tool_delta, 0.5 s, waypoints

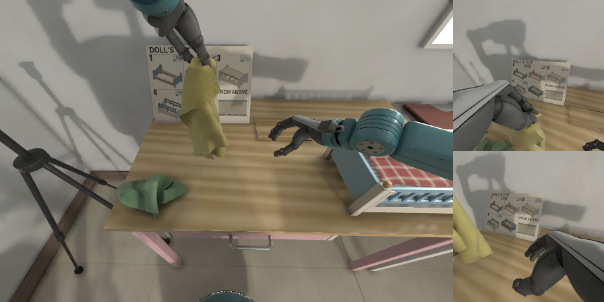R 139 365 348, -65 76 0, 0 0 100, 50, tips 15 14 124, 21 79 125, 4 80 125. L -42 146 359, 50 85 18, 59 -18 -79, 0, tips 13 -42 124, 21 -49 125, 3 -49 127. Base. Head 0 49. Camera 1297, 0 75 66, 100 0 0

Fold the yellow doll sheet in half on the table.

R500500500500500500499t500500500i500500500m500500500 L500499495482531523500t507465481i497525487m503515491 B500500500
